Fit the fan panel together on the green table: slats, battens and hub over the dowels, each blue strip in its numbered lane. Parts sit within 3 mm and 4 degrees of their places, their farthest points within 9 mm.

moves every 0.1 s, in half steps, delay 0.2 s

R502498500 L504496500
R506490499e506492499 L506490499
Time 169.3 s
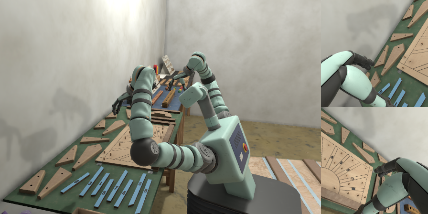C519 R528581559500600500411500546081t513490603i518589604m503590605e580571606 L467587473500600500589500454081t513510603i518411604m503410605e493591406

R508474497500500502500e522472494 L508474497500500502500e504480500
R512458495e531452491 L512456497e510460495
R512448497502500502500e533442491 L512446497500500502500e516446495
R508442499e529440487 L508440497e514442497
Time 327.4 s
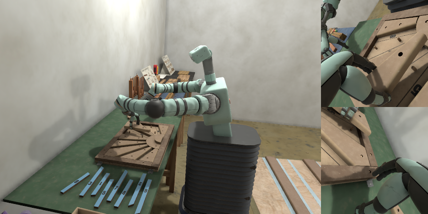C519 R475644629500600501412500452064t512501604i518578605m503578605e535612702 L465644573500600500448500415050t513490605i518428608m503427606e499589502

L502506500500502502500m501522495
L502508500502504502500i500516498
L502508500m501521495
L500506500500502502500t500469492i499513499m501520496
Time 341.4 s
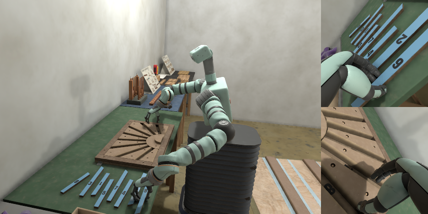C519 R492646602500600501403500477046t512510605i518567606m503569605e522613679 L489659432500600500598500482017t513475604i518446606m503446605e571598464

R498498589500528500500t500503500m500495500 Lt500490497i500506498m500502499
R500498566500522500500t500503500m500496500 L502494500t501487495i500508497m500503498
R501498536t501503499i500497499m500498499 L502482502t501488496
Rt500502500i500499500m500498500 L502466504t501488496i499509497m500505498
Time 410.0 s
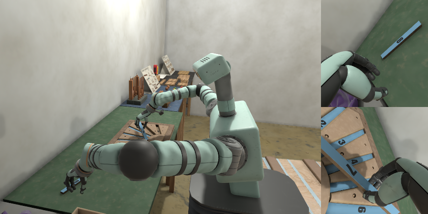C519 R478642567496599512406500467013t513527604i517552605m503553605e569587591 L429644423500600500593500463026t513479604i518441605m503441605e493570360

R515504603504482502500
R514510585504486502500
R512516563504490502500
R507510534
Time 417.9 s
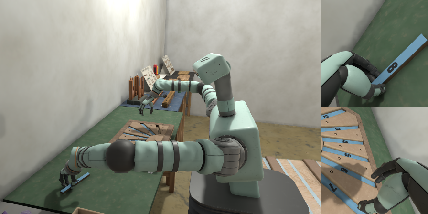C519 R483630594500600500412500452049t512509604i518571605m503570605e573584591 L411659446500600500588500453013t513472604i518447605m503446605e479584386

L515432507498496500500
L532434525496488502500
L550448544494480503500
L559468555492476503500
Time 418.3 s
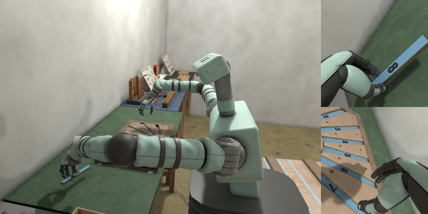C519 R483630594500600500412500452049t512509604i518571605m503570605e573584591 L413647448499600499590500455013t513472604i518447605m503447605e480578385

L563486559492474503500e500464566
L568496562492472501500e503468576
L570496564492470501500e506474586
L572496566492468501500
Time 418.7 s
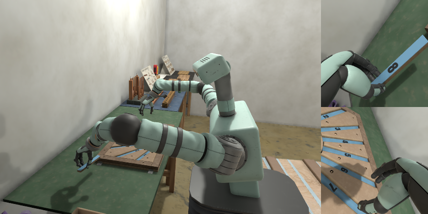C519 R483630594500600500412500452049t512509604i518571605m503570605e573584591 L428642462498600492597500475013t513472604i518447605m503447605e481566398

L574498566490468501500
L574498568490470501500
L570498566492470499500
L559498553494474499500
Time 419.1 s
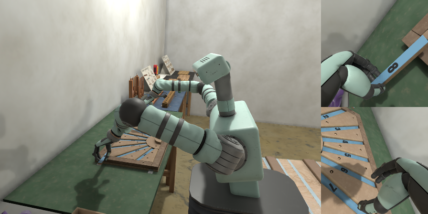C519 R483630594500600500412500452049t512509604i518571605m503570605e573584591 L442642475499599485600500496013t513472604i518447605m503447605e484562414

L546496538494482501500
L526496520496490500500
hold
hold
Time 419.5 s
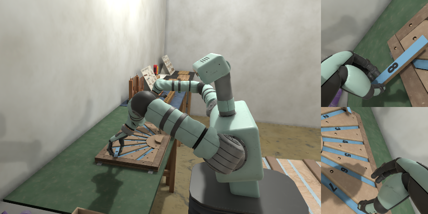C519 R483630594500600500412500452049t512509604i518571605m503570605e573584591 L454642486502598480599501513013t513472604i518447605m503447605e490561433

hold
hold
B499495500
B496487500
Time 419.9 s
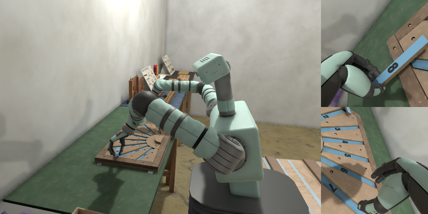C519 R483630594500600500412500452049t512509604i518571605m503570605e573584591 L454642486502598480599501514013t513472604i518447605m503447605e491561434

B494478500
L506496503500500500500 B491470500
L504496504 B489462500
Lt502488496 B487455501
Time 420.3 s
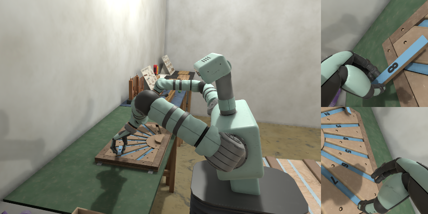C519 R486630600500600501412501452049t512509604i518571605m503570605e576584596 L457642492502598481599500514013t513472604i518447605m503447605e494561439

B485448501
B484443500
B483439500
B482437500
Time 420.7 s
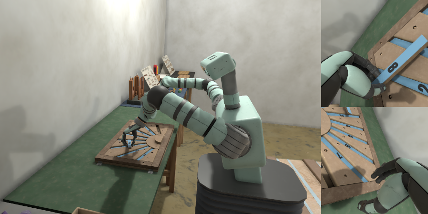C519 R496630619500600500412501452049t512509604i518571605m503570605e585584614 L468642512503598481599500514013t513472604i518447605m503447605e503561457

B481435500
B481435500
B482436501
B483439501
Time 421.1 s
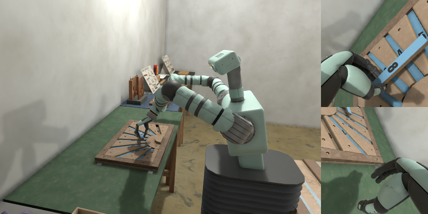C519 R512630649500600500412500452049t512509604i518571605m503570605e602584646 L483642542503598480599500514013t514472604i518447605m503447605e520561489

B484443500
B485447500
B486453500
B488460500
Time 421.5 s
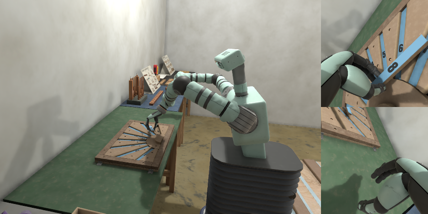C519 R522630671500600500412500452049t512509604i518571605m503570605e611584665 L494642563503598480599500514013t514472604i518447605m503447605e530561507

B491468500
B493476501
B496485500
B498494500
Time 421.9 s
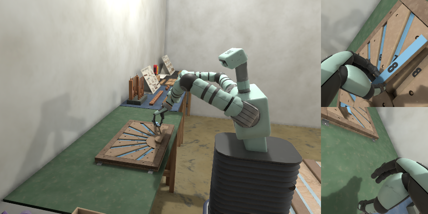C519 R531630686500600500412500452049t512509604i518571605m503570605e620584681 L503642578503598480599500515013t514472604i518447605m503447605e538561524

hold
hold
hold
hold
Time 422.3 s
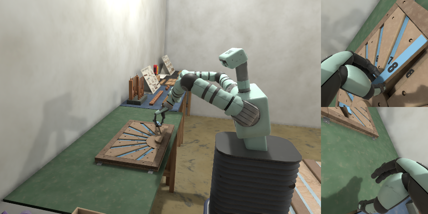C519 R531630688500600500412500452049t512509604i518571605m503570605e622584685 L504642580503598481599500515013t514472604i518447605m503447605e540561528

L505508493502502502500
L507520483506502501500
L505514486
hold
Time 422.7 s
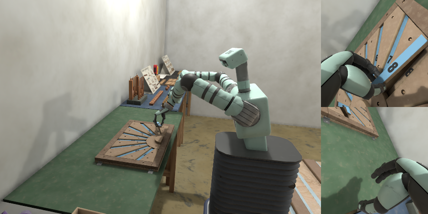C519 R532630688500600500412500452049t512509604i518571605m503570605e622584685 L504644579502598482599501514013t514472604i518447605m503447605e540561527

L502502500
L502506502
L500510502500500502500
L500514504
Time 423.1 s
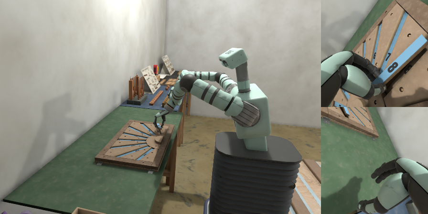C519 R532630688500600500412500452049t512509604i518571605m503570605e622584685 L504646579502599483599500514013t514472604i518447605m503447605e539562526

L500518504
L500518504
L501512506
L501506506
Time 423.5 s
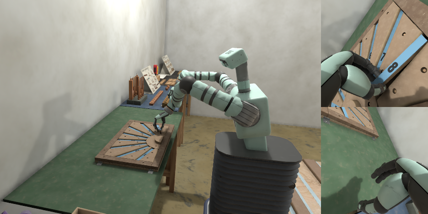C519 R532630688500600500412500452049t512509604i518571605m503570605e622584685 L504650580501599483599501514013t514472604i518447605m503447605e539565528

L502502504
hold
hold
hold
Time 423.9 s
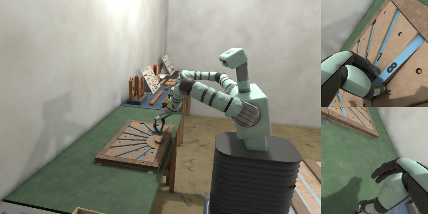C519 R532630688500600500412500452049t512509604i518571605m503570605e622584685 L504652581501599483599501514013t513472604i518447605m503447605e539567530

L502498498
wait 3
Lt502493498i499505499m500503499
L500498502t500499500i500501500m500501500
Lt500501500i500499500m500499500
Lt500501500i501498500m500498500
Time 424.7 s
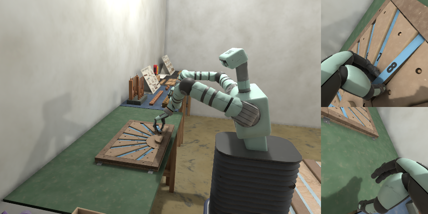C519 R532630688500600500412500452049t512509604i518571605m503570605e622584685 L504652581501599483599501514013t513473604i518448605m503447605e539567529

Lt501501500i500497500m500497500
Lt501502500i500496500m500497500
Lt501502500i500495501
Lt501502500i501495501
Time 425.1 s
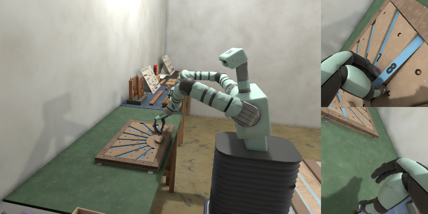C519 R532630688500600500412500452049t512509604i518571605m503570605e622584685 L504652581501599483599501514018t512475604i518446605m503444605e539567530

Lt501502500
L502498498t501502500
Li501495501
Lt500500499
Lt500499500
hold
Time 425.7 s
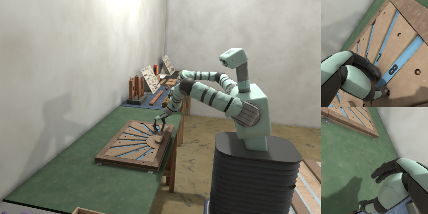C519 R532630688500600500412500452049t512509604i518571605m503570605e622584685 L504652581501599483599501514022t513478604i518444605m503443605e539567530

hold
Li500496500
hold
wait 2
L510470495504500500500t499506500i500493501m500495500
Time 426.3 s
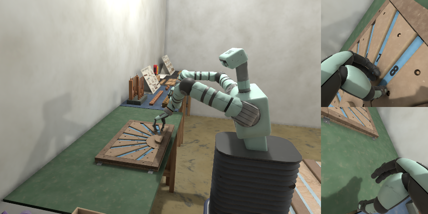C519 R532630688500600500412500452049t512509604i518571605m503570605e622584685 L504652581501599483599501514022t513477604i518441605m503443605e539567530

L521442492508500499500t499512500i500486500m500489500
L539424488514500501500t500514500i499489500m500488500
L553420485518500502500i499495500m500491500
L549428486518500502500
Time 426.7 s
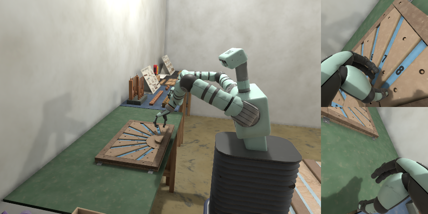C519 R531630688500600500412500452049t512509604i518571605m503570605e622584685 L507644581501599488599500514038t512484604i518432605m503436605e540562527

L537442489514500501500
L519468492t500501500
hold
L502496500
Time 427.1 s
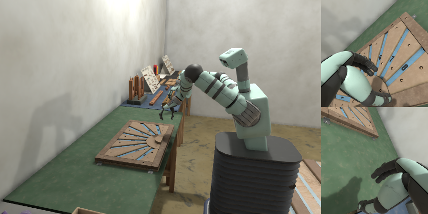C519 R532630688500600500412500452049t512509604i518571605m503570605e622584685 L516630579499600500599501513049t513491604i518429605m503430605e543548518

hold
hold
hold
hold
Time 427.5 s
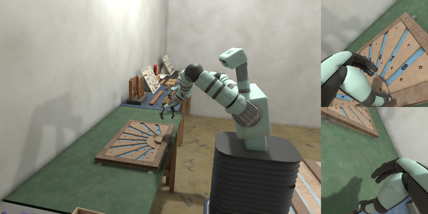C519 R531630688500600500412500452049t512509604i518571605m503570605e622584685 L516630579500600499599500514050t513492604i518429605m503430605e544547518

hold
hold
hold
hold
